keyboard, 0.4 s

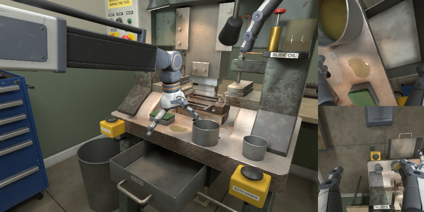R 227 8 342, 0 100 0, -78 0 62, 126, tips 0 -75 146, 12 74 147, -12 74 147. L 59 307 638, 11 99 5, -89 13 -44, 126, tips 0 102 126, 12 -100 130, -12 -100 130. Camera 329, 0 33 95, 100 0 0

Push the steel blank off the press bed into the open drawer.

L> d18 f28 w26 e4 l1
